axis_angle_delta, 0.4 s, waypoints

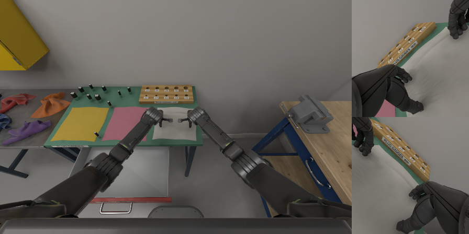R 610 -85 833, 0 0 -100, 100 1 0, 62, tips 13 3 105, 18 77 106, 3 78 105, -11 77 103, -23 78 90. L 611 90 833, 0 0 -100, -100 -1 0, 57, tips 13 -6 105, 17 -74 106, 3 -77 105, -11 -74 102, -23 -74 92. Base. Head 0 52. Camera 129 0 1496, 61 0 -79, 0 -100 0

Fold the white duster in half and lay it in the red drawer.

right position: 0.0 0.0 0.0; gripper: 6.0; thumb: 0.0 0.2 0.0; index: 0.0 -0.1 0.0; middle: 0.0 -0.1 0.0; ring: 0.0 -0.4 0.0; little: 0.0 -0.3 0.1
left position: 0.0 0.0 -0.1; rotation: 0.05 -1.00 -0.03 0.1; gripper: 5.7; thumb: 0.0 -0.2 0.0; index: 0.0 0.0 0.0; middle: 0.0 0.2 0.0; ring: 0.0 0.2 0.0; little: -0.1 0.1 0.0
base: 0.0 0.0 0.0
head: -0.1 0.0
